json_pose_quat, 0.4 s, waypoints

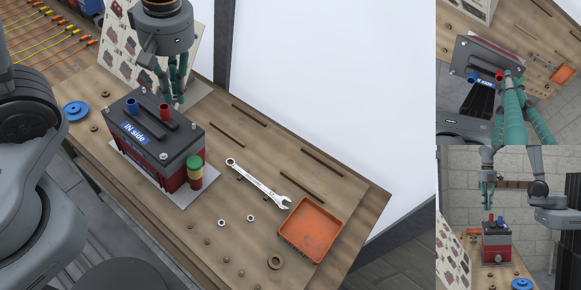R 447 -2 1114, 1 0 -100, 94 -35 0, 16. Base. Camera 155 -365 1560, 46 37 -81, 65 -76 2
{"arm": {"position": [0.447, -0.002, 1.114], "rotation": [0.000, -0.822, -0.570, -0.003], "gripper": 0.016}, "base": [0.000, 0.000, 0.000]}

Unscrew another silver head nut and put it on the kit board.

{"arm": {"position": [0.438, -0.095, 1.074], "rotation": [-0.004, -0.955, -0.298, -0.001], "gripper": 0.012}}
